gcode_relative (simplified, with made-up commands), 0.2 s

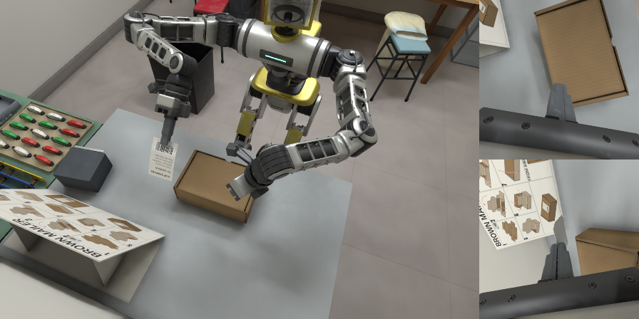R 541 -155 997, 75 8 -66, -65 -7 -75, 0. L 573 79 947, 4 -42 -91, -91 35 -21, 0. Base. Camera 898 233 1630, -51 -23 -83, -44 90 2

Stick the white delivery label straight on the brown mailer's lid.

T1 G91 G1 X-9.8 Y53.6 Z0.2
